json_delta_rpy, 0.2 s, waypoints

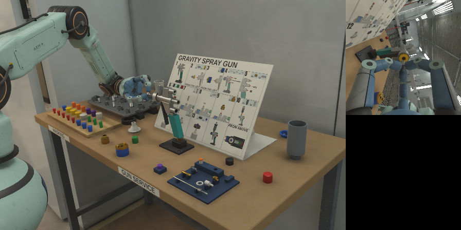R 488 27 944, -1 -100 1, -69 1 72, 9, tips 0 -13 131, 11 6 132, -12 6 132. Base. Camera -170 -836 1268, 62 70 -35, 73 -68 -7

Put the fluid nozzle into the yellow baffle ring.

{"arm": {"position": {"x": -0.4, "y": -3.8, "z": -0.5}, "rotation": {"roll": 0.1, "pitch": 0.1, "yaw": 0.1}, "grip": 0.00, "thumb": {"thumb_x": 0.0, "thumb_y": 10.2, "thumb_z": -7.6}, "index": {"index_x": -16.8, "index_y": -8.1, "index_z": -13.5}, "middle": {"middle_x": 16.3, "middle_y": -8.4, "middle_z": -13.2}}, "base": {"forward": 0.0, "left": -0.1, "turn_left": 0.0}}
